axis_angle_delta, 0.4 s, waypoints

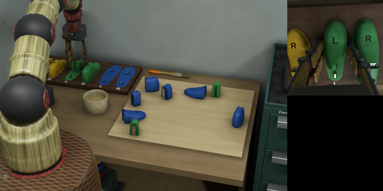R 822 209 833, 0 1 -100, -1 -100 -1, 51. Base. Camera -886 -600 1822, 81 24 -53, 27 -96 -2

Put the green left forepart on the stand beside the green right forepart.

position: 0.0 0.0 -0.4; rotation: -0.99 0.00 0.13 0.2; gripper: 4.2
base: 0.0 0.0 0.0
